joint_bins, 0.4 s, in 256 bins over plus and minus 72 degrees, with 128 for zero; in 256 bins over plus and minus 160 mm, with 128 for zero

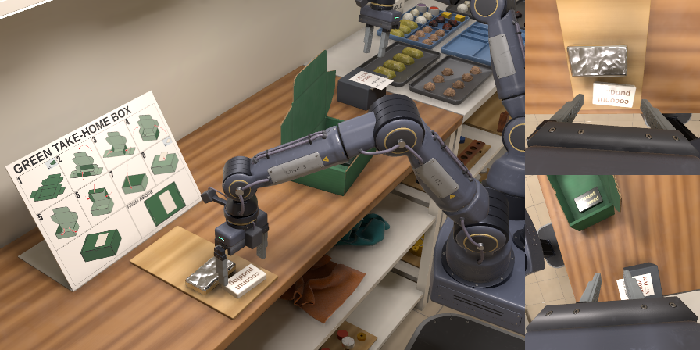R joints 3 30 -7 53 -5 96 -84, 537 -317 218, 0 20 -98, 96 -26 -6, 41. L joints 18 29 -18 73 -8 68 -43, 468 501 61, 0 0 -100, -21 -98 0, 105. Torso joints 392. Base. Camera -158 1454 1065, 43 -71 -56, -86 -51 -1

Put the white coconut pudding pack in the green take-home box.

128 128 128 128 128 128 128 94 128 129 127 129 129 126 127 236 128 128 128 128
